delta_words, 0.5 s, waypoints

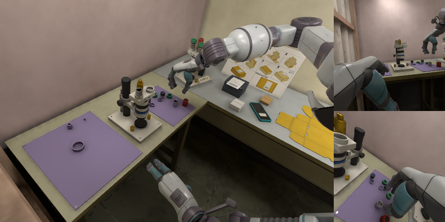R 126 513 777, 1 100 0, -80 0 61, 43, tips 21 26 153, 34 89 155, 9 89 154. L 87 605 341, -5 74 68, 78 46 -43, 119, tips 21 14 152, 30 -130 154, 6 -130 154. Base. Camera 636, 8 65 75, 99 -13 0

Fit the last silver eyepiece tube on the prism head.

R right 2 down 88 cw 1 open 1t500499500i500500500m500500500 L right 0t500500500i500500500m500500500 B500500500
